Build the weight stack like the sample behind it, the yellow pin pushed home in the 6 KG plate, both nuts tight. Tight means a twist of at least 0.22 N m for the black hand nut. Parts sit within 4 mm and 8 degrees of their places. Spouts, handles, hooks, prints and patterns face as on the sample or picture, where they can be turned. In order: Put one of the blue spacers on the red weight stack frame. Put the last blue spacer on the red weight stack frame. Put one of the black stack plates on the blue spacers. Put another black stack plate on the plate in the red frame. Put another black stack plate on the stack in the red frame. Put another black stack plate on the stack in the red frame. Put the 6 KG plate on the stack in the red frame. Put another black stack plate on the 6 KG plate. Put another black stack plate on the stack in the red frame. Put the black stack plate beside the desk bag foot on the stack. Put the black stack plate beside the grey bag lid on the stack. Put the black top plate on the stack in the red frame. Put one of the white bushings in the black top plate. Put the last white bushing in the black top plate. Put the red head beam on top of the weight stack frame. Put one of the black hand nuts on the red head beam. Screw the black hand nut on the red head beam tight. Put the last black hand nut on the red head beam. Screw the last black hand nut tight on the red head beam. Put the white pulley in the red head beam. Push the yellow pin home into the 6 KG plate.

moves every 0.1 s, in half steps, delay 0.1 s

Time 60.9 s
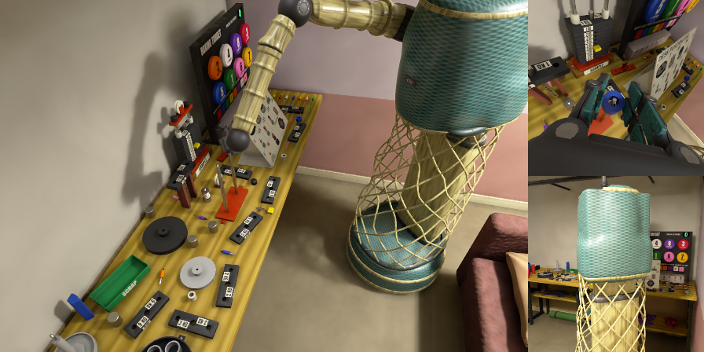C543 R450723534470563571592500539034e522603560

R500570500500500500500
R502584500e489570485
R502592498e489578487
R500592500e493578484
R502590500e495578488
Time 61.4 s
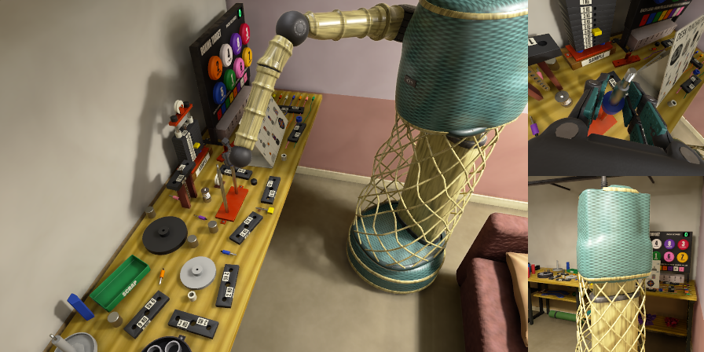C543 R450743534470563572592500538034e520620557

R502590498
R502590500
R502590500
R502590500
R502588500e508588492
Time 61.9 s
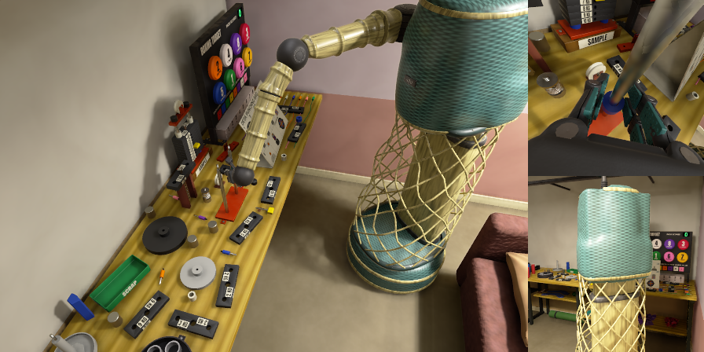C543 R450768534470563571592500539034e520641552

R502578500e508582496
R502566502e508570498
R502542500
R502524500
R502510500
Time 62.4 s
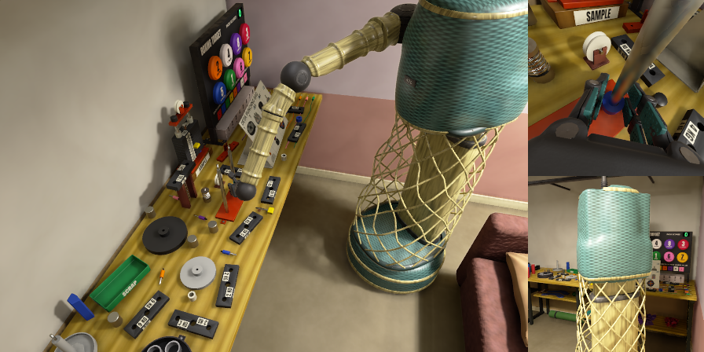C543 R450787534470563571592500539034e523661551

hold
hold
R502500500500502498524
hold
R502500500500500500500
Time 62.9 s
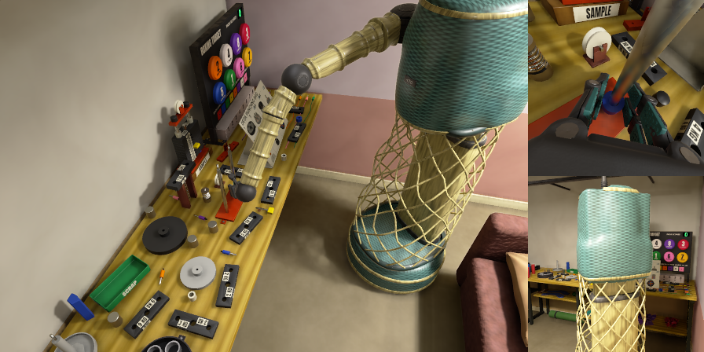C543 R451788534471563572592500538039e523662551

hold
R500498500
hold
R502496492
R509492478
R524484459500502500500
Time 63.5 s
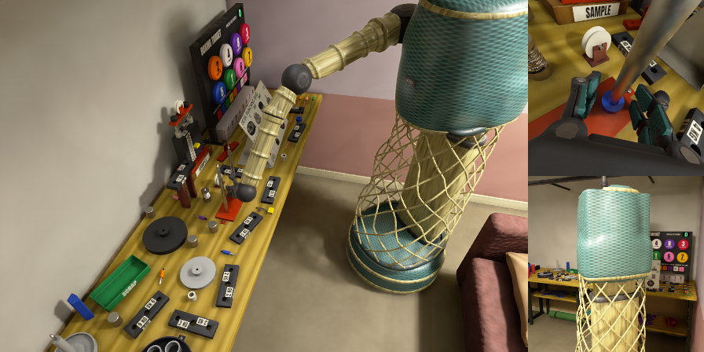C543 R451788533470563571592500539058e523662550

R543472438500508500500
R559466437500514500500
R566468461500520500500e505478482
R574472502500526500500e490464504
R582476544500532498500e477446527
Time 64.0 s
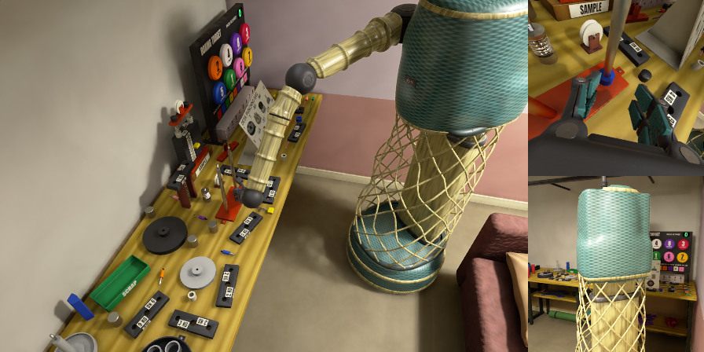C543 R463781520477563574595501530058e526658544

R586480576500532498500e466438546
R584484592502530498500
R579488604502528500500
R575492608500524500500e469444565
R573494612500522498500e469454571
